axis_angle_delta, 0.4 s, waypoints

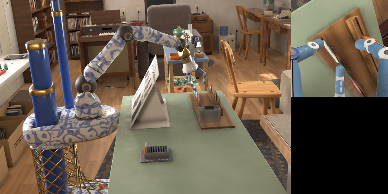R 678 97 78, 34 -2 -94, 40 -90 16, 66, tips 0 -41 147, 36 20 146, -35 21 147. Base. Camera 212 -1922 721, 8 94 -32, 99 -10 -6

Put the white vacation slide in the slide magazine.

position: 0.3 -0.1 -1.3; rotation: 0.28 -0.95 -0.12 0.1; gripper: 6.7; index: 0.0 0.0 0.0; middle: 0.0 0.0 0.0
base: 0.0 0.0 0.0
